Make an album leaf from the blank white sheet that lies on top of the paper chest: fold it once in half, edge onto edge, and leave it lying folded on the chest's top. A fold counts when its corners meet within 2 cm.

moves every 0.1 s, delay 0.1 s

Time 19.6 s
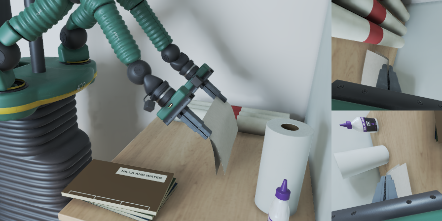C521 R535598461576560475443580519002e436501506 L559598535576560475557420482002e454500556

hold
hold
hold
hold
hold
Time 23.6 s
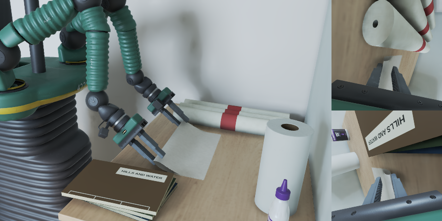C521 R499625474574563476440578520027e440507508 L523626546574562475559422480027e454509546

R486480505504500513500 L486480505505500513500
R491474504505500515514 L490474503505500515523
R495468502506500515500 L494469502505500516500
R498465500506500515515 L497466501506500516515
R501465499505500515500 L501465500506500515500
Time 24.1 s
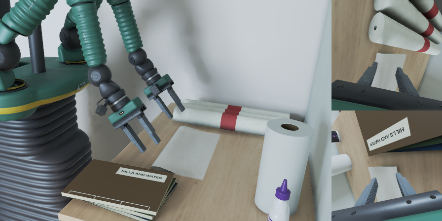C521 R493615477558580481424561525050e424489504 L516615548557580480576440475050e444490560

R503467498505500514506 L504466500505500513506
R503474499504500511500 L506472501504500511500
R502481499503500508500 L504480500503500508500
R501490500 L501490499501500505500
R500496500 L499496499
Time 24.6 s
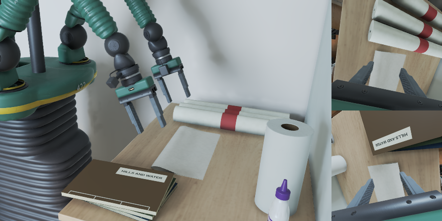C521 R494600476538591487413540528070e413482496 L518601548538592488587460471070e443482582

hold
R499499500500500500500
hold
hold
hold
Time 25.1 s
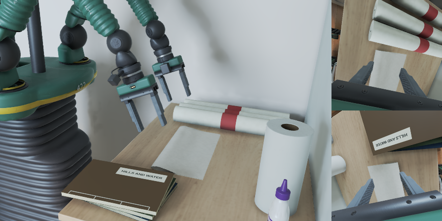C521 R494600476537592488413539528070e413482496 L518600548537592488588461471070e443482583

hold
hold
hold
hold
hold
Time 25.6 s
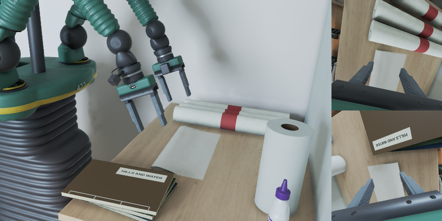C521 R494600476537592488413539528070e413482496 L518600548537592488588461471070e443482583

done
